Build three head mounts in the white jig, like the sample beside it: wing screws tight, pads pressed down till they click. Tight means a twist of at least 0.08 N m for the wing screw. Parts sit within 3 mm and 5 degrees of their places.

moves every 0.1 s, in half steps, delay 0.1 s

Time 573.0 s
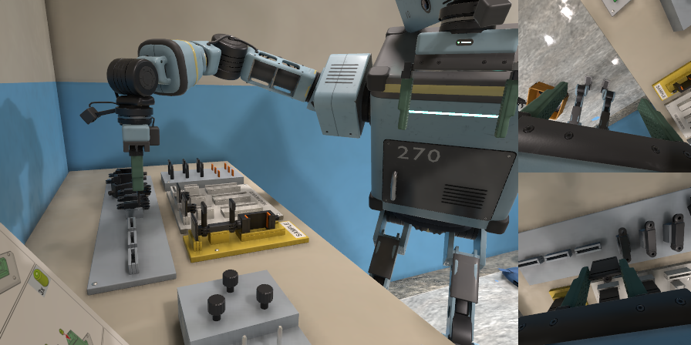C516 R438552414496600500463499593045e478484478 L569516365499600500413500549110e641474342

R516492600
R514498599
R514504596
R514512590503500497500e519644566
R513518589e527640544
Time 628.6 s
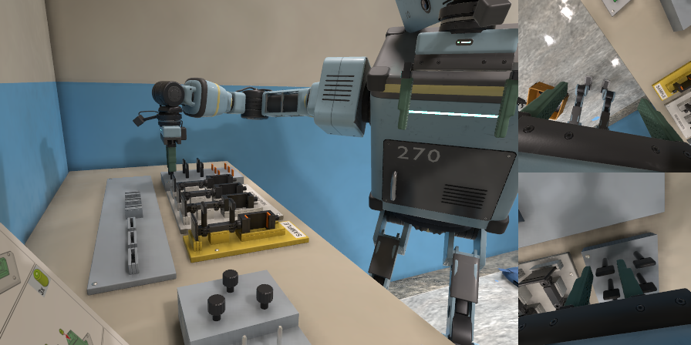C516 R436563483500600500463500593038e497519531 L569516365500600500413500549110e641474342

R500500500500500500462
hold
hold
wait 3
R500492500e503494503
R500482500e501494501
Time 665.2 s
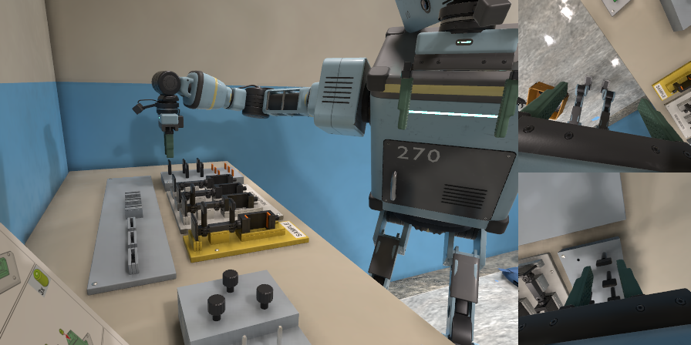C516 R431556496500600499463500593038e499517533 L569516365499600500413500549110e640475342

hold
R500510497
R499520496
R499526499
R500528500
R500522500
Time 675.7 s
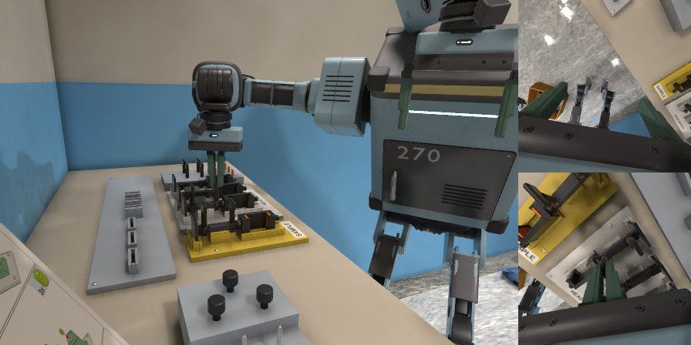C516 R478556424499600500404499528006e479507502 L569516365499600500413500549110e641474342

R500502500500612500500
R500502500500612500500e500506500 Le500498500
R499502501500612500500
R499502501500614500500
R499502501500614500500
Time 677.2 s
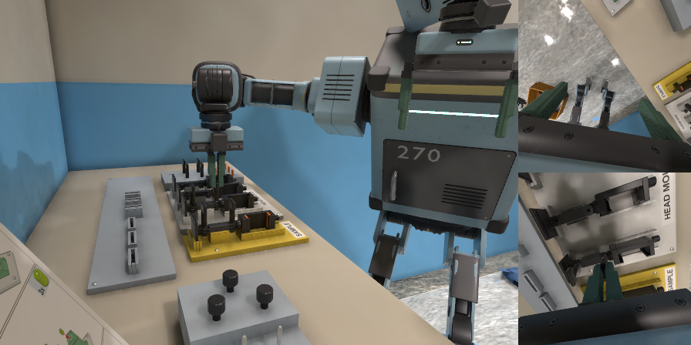C516 R478556424500600500595501532006e479507502 L569516365499600500413500549110e641474342

hold
hold
R500500500
R501498499500474500516
R501498499501428499500
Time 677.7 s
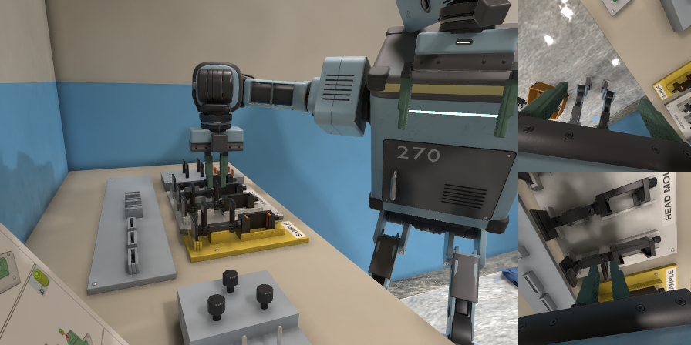C516 R477557424499600500595501531018e479507502 L569516365500600500413500549110e641474342

R500500500501398499500
R499500501500388500500
R500500500500388500500
R500500500500388500500
R500500500500388500500
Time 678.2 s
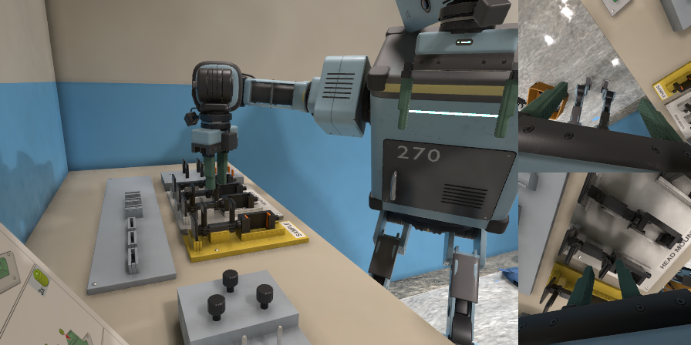C516 R477556424499600500535500593034e479506502 L569516365500600500413500549110e641474342

R500498500500388500500
R500500500501388499500
R500500500501386499500
R500500500500386500500
R500500500500388500500e500508500 Le500500500
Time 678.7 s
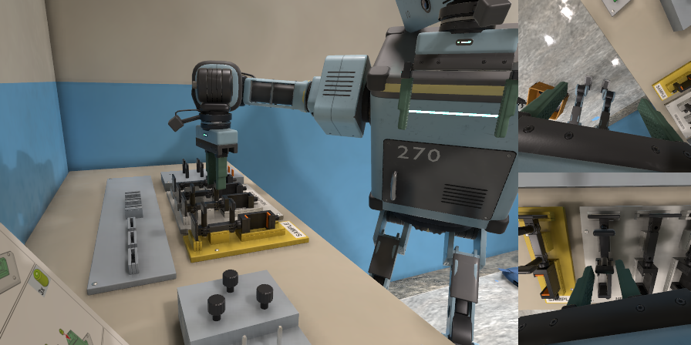C516 R477556424500600501427499568034e479506502 L569516365500600500413500549110e641474342

R500500500500388500500
R500502500500388500500
R500498500500388500500
R501500501500388500500
R500500500500388500500
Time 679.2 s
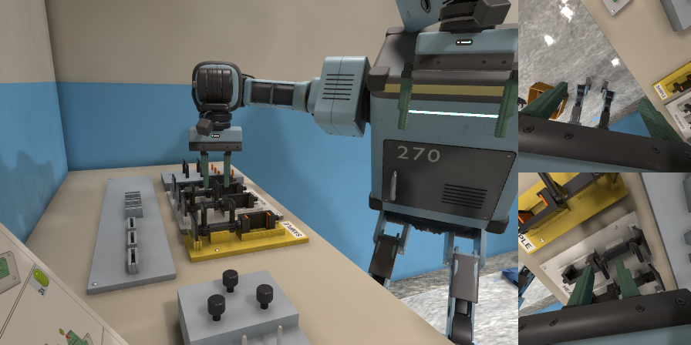C516 R478556424499600500402500479034e479507502 L569516365500600500413500549110e641474342

R500500500500388500500
R500500500500388500500
R500498500500388500500
R500500500500388500500
R500500500500388500500
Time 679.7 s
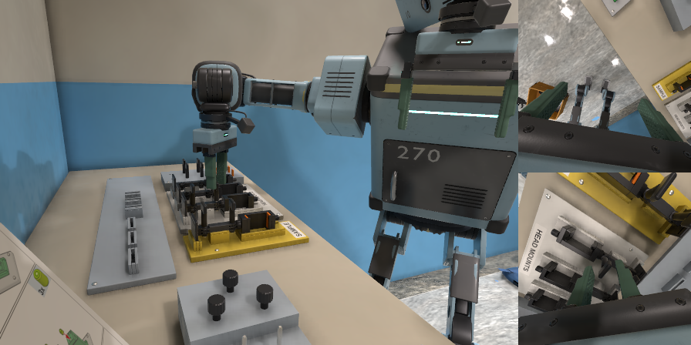C516 R478556424500600500482500402034e479506502 L569516365500600500413500549110e641474342

R500500500500412500466
R500500500500458500500
hold
hold
R500500500500526500500
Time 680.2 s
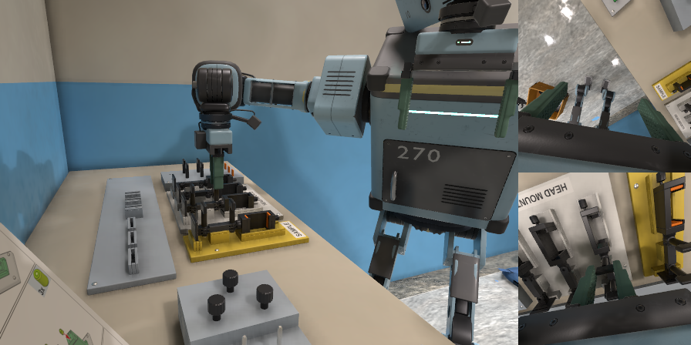C516 R478556424500600500532500405027e479506502 L569516365500600500413500549110e641474342

R500500500500572500500
R500500500500602500500e500506500 Le500498500
R500500500500610500500
R499502501501612501500
R500500500501612501500
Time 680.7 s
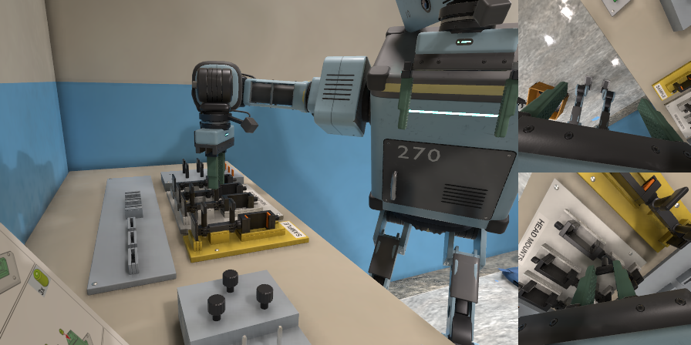C516 R478556424500600500466500406027e479507502 L569516365499600500413500549110e641473342

R500500500500612500500
R500500500500614500500
R499500501500614500500
R499500501500612500500
R501500501500612500500
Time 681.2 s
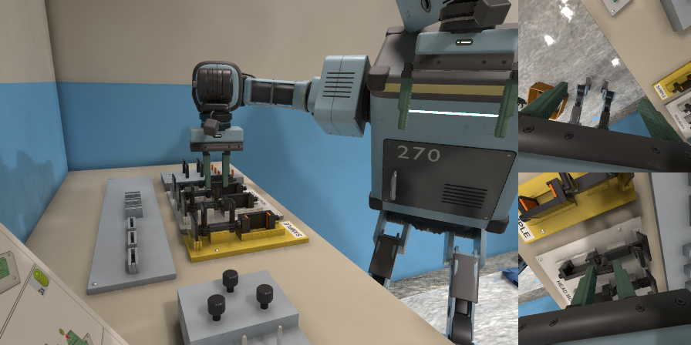C516 R478556424499600500401499485027e479506502 L569516365500600500413500549110e641473342

R501500501500612500500
R499500501501612499500e497504497
R499500501501612499500
R500500500501612501500
R500500500501614501500
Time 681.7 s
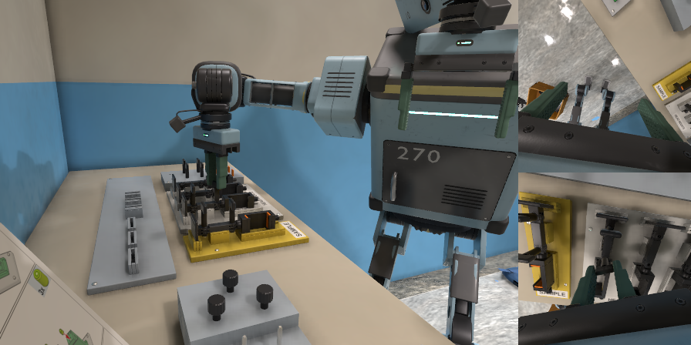C516 R477556424500600500448500586027e479506502 L569516365500600500413500549110e641474342

R500500500500614500500
R500500500500612500500
R500500500500612500500
R500500500500612500500
R500502500500612500500
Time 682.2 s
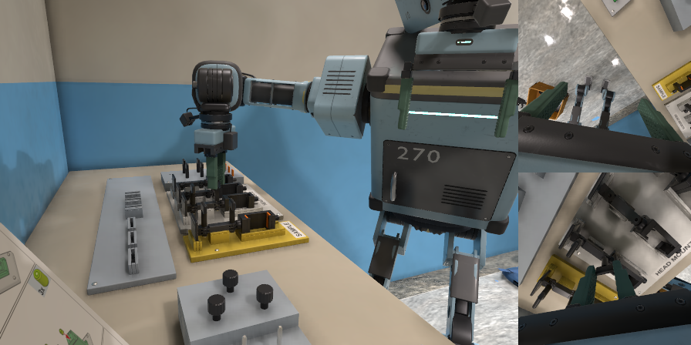C516 R477556424499600501541500591027e479506501 L569516365500600500413500549110e641474342

R500500500500612500500e500508503 Le499500499
R500500500500588500500
R499502501500548500500
hold
hold
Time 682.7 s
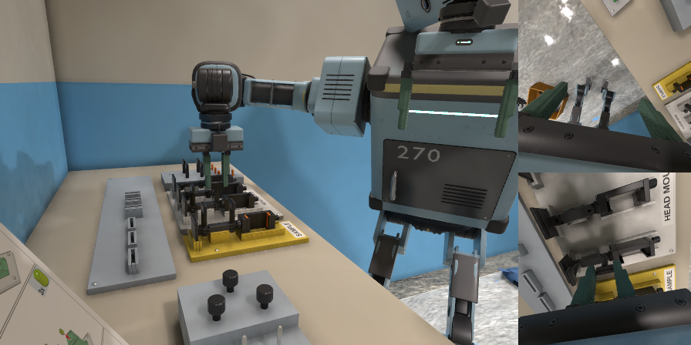C516 R478556424500600500595500532027e479507502 L569516365500600500413500549110e641474342

hold
R500500500500500500510
R500500500500500500507
hold
hold
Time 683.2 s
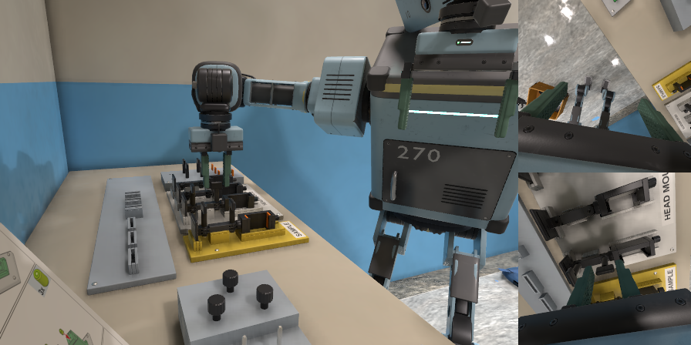C516 R477556424500600500595500531034e479507502 L569516365500600500413500549110e641474342

R500500500500474500500
R500500500500428500500
R500500500500398500500
R500500500500390500500
R501500499500388500500
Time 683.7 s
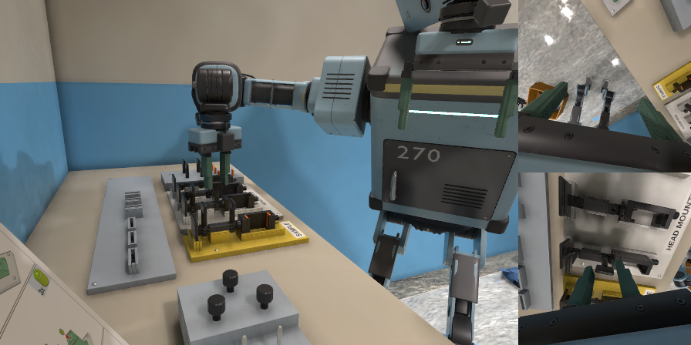C516 R477556424499600500563500578034e479506502 L569516365500600500413500549110e641474342

R500500500500388500500
R500500500500388500500
R500500500500388500500
R500500500500386500500
R500500500500386500500
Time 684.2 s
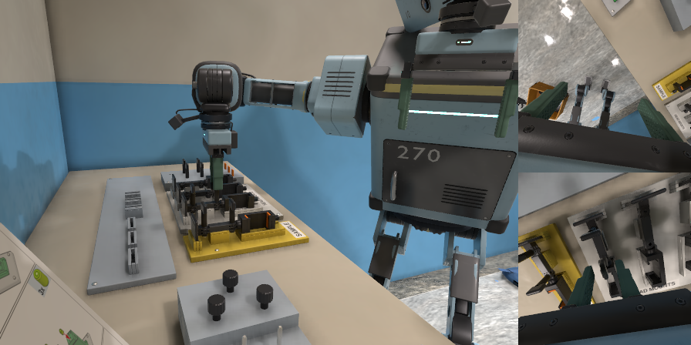C516 R477556424499600500462500593034e479506502 L569516365500600500413500549110e641474342

R500500500500388500500
R500500500500388500500e499506499
R500500500500388500500
R500500500501388501500
R500498500501388501500
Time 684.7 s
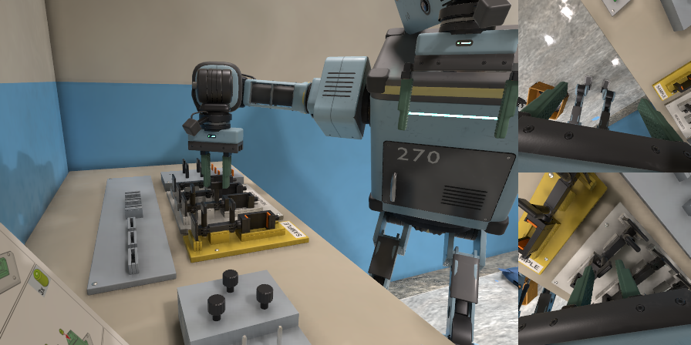C516 R477556424500600500401500511034e479507502 L569516365500600500413500549110e640474342

R500500500500388500500
R500502500500388500500
R500500500500388500500
R500500500500388500500
R500500500500388500500
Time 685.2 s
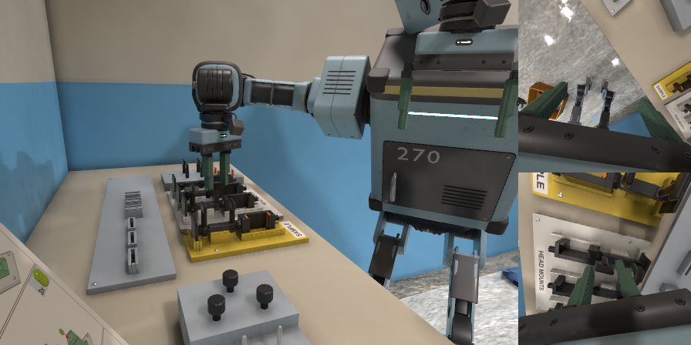C516 R478556424499600500443500418034e479506502 L569516365500600500413500549110e640474342

R500500500500388500489
R500500500500386500500
R500500500500412500476e500506500 Le499500499
R500500500500460500500
R499502501500490500500
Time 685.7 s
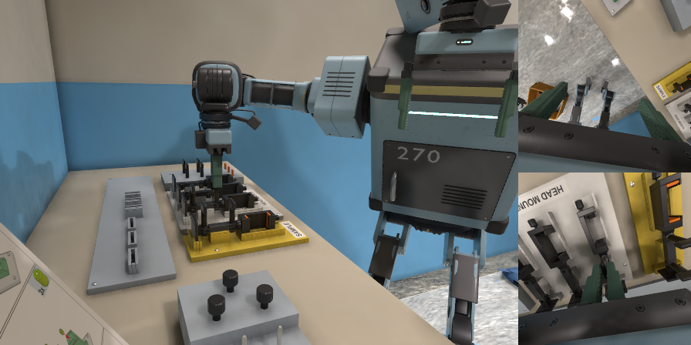C516 R478556424500600500531500405006e479507502 L569516365499600500413500549110e640474342

hold
R500502500500526500500
R500502500500572500500
R500502500500602500500
R500502500500612500500
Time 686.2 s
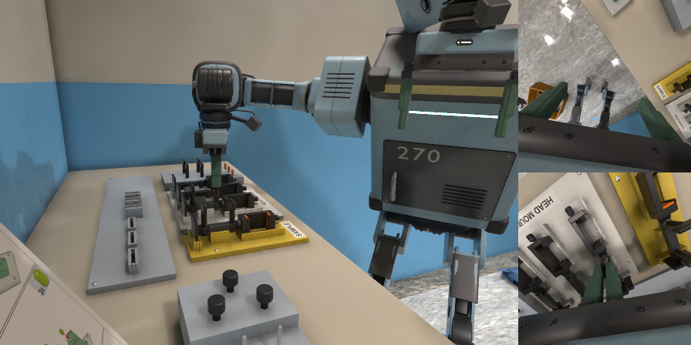C516 R478556424499600500487500401006e479506502 L569516365499600500413500549110e640474342

R500502500500614500500
R500502500501612499500
R500502500501612499500
R500502500500612500500
R500502500500612500500
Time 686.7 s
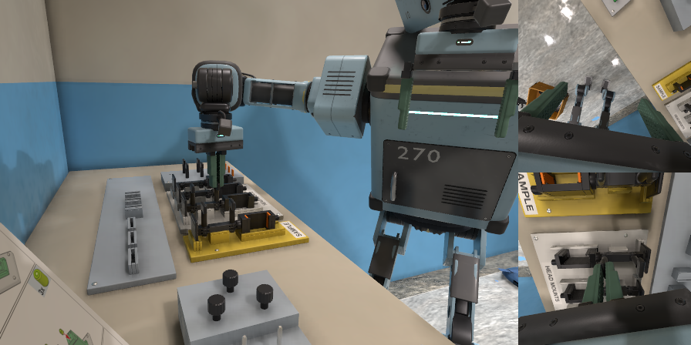C516 R478556424499600500411500455006e479506502 L569516365499600500413500549110e640474342

R499502501500614500500
R499502501500614500500e500508500 Le499500499
R500502500500612500500
R500504500500618500500
R500502500500616500500
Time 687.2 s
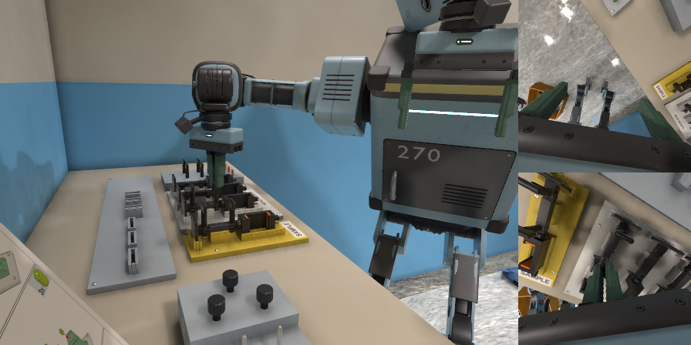C516 R478556424499600500417499556006e479507502 L569516365499600500413500549110e640474342

R500502500500612500500
R500502500500612500500
R500502500500612500500
R500504500500612500500
R501504501500612500500
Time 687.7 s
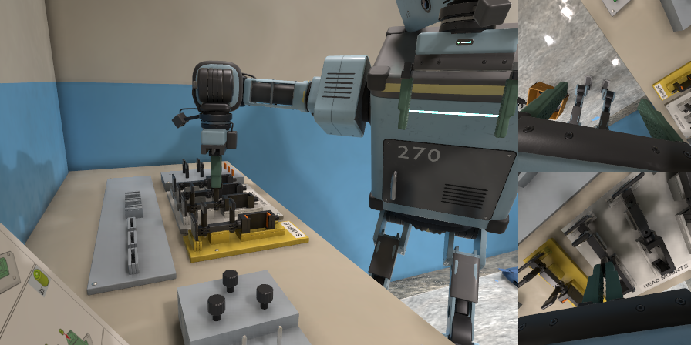C516 R478556424499600500510500600006e479506501 L569516365499600500413500549110e640474342

R500502503499612499500
R499504501499614499500
R500504500501614499500
R500504500501586499500e497504497
R500504500500540500500 Le503494503
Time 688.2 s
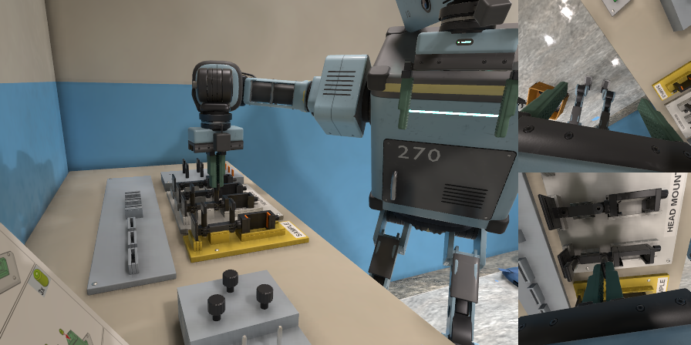C516 R477556424499600500591500541006e479506502 L569516365499600500413500549110e640474342

R500504500500510500500
hold
hold
R500500500500500500500
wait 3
R500500500500500500512
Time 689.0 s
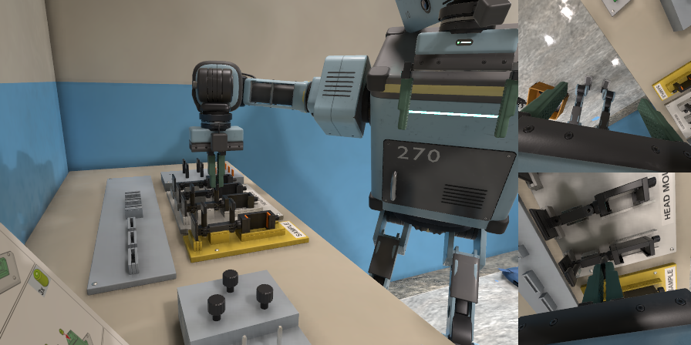C516 R478556424499600500595501531006e479506502 L569516365500600500413500549110e641474342

hold
hold
hold
R500502500500482500516
R500502500500438500500
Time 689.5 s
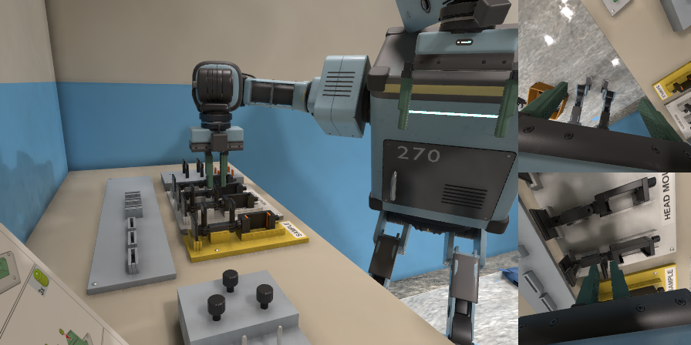C516 R478556424499600500595501531018e479506502 L569516365500600500413500549110e641474342

R500502500500402500500
R500502500500390500500
R500500500500388500500
R500500500500386500500
R500500500500386500500
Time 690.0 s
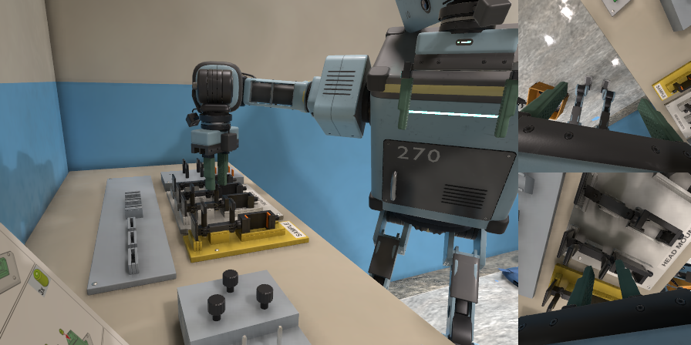C516 R477557424499600500540500592034e479506502 L569516365500600500413500549110e641474342

R500500500500388500500
R500500500500388500500
R500500500500388500500
R500500500500388500500
R500500500501388501500e497504497
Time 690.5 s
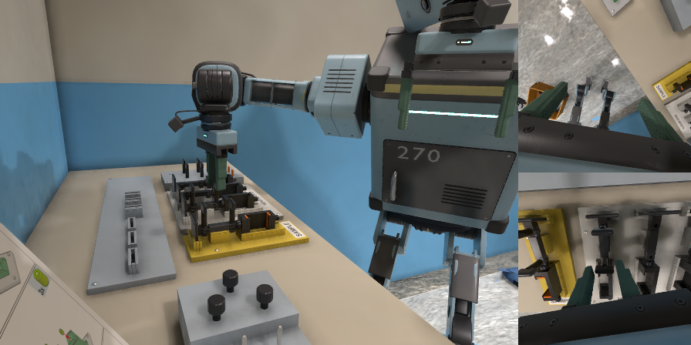C516 R477557424500600500438500579034e479506502 L569516365500600500413500549110e641474342

R500500500501388501500
R500500500500388500500
R500498500500388500500
R500500500500388500500
R500500500500388500500
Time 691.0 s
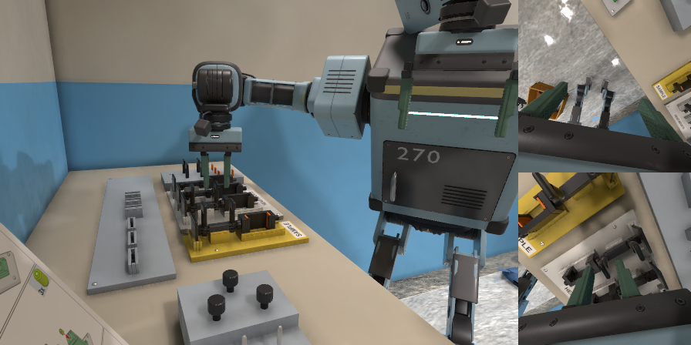C516 R477557424499600500401499483034e479506502 L569516365499600500413500549110e641474342

R500500500500388500500
R500500500500388500500
R500500500500388500500
R500500500500388500500
R500500500500386500500e499506499 Le499500499
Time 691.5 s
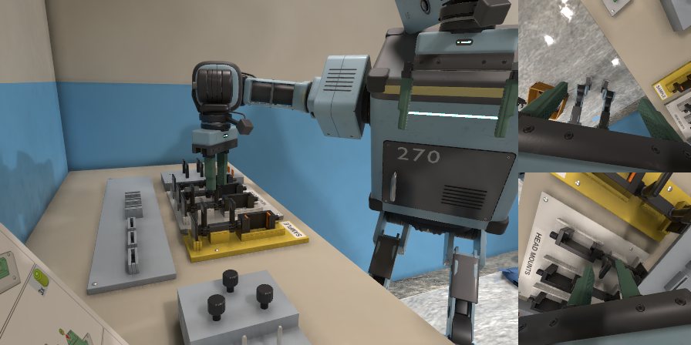C516 R477557424500600500477500403034e479505502 L569516365500600500413500549110e641474342

R500500500500404500466
R500502500500446500500
R500500500
R500500500
R500500500500518500500
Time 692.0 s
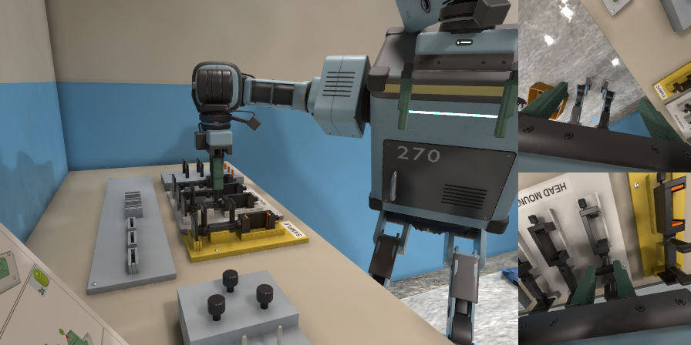C516 R478557424500600500532500405027e479506502 L569516365500600500413500549110e641474342

R500500500500562500500
R500500500500598500500
R500500500500610500500
R500500500500612500500
R500500500500614500500
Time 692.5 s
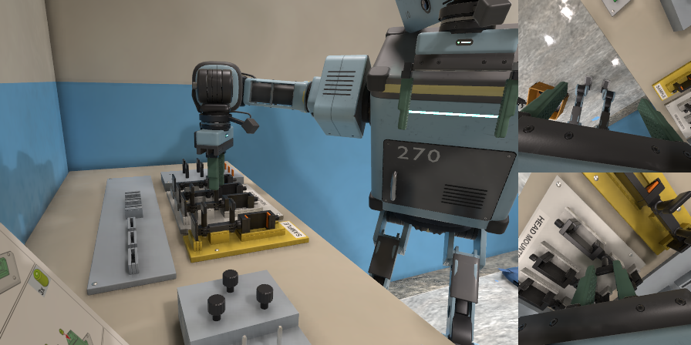C516 R478557424500600500470500405027e479506502 L569516365500600500413500549110e641474342

R500500500500612500500
R500500500500612500500
R500500500500612500500
R500500500501612499500
R500500500501614499500e497504497
